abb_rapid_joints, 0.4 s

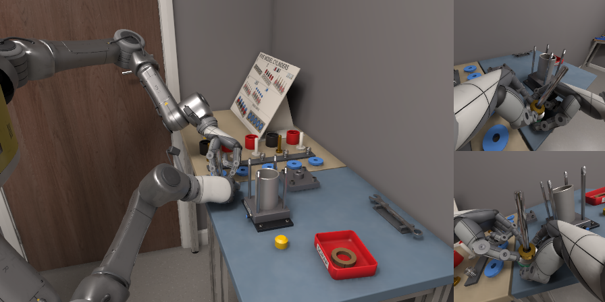R joints 27 22 -55 109 -10 -59 119, 618 50 16, 31 75 -59, 92 -38 1, 27, tips 13 19 134, 17 77 135, 7 48 68, -11 47 60. L joints 76 59 -102 109 40 -9 95, 622 61 50, -24 -57 -79, -92 38 0, 10, tips 15 -29 133, 17 -64 135, 7 -47 74, -11 -44 66. Torso joints 653. Base. Camera 444 -740 500, 21 89 -42, 97 -24 -2
T_ROB_R: MoveAbsJ [27.3,21.8,-55.1,109.4,-10.5,-59.0,118.5], vmax, fine, tool0;
T_ROB_R: g_MoveTo 26.9;
T_ROB_R: Set_thumb [13.5,19.4,133.6];
T_ROB_R: Set_index [17.3,76.7,134.9];
T_ROB_R: Set_middle [7.2,48.4,67.5];
T_ROB_R: Set_ring [-10.6,46.8,60.3];
T_ROB_L: MoveAbsJ [76.1,58.6,-101.8,109.4,40.3,-8.8,95.0], vmax, fine, tool0;
T_ROB_L: g_MoveTo 10.1;
T_ROB_L: Set_thumb [15.2,-29.3,133.2];
T_ROB_L: Set_index [17.0,-63.9,134.8];
T_ROB_L: Set_middle [7.1,-47.3,74.4];
T_ROB_L: Set_ring [-10.6,-44.5,66.3];
Set_torso [653.3];
Set_base [0.0,0.0,0.0];

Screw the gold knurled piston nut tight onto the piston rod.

T_ROB_R: MoveAbsJ [27.4,21.7,-55.2,109.0,-10.4,-58.9,118.5], vmax, fine, tool0;
T_ROB_R: g_MoveTo 11.9;
T_ROB_R: Set_thumb [16.6,45.2,127.7];
T_ROB_R: Set_index [19.9,51.7,127.7];
T_ROB_R: Set_middle [7.2,48.4,67.4];
T_ROB_R: Set_ring [-10.6,46.9,60.3];
T_ROB_L: MoveAbsJ [90.4,53.1,-121.9,102.9,46.7,10.4,90.3], vmax, fine, tool0;
T_ROB_L: g_MoveTo 7.5;
T_ROB_L: Set_thumb [13.6,-29.4,133.4];
T_ROB_L: Set_index [17.2,-60.0,133.9];
T_ROB_L: Set_middle [7.0,-47.7,73.9];
T_ROB_L: Set_ring [-10.6,-44.4,66.7];
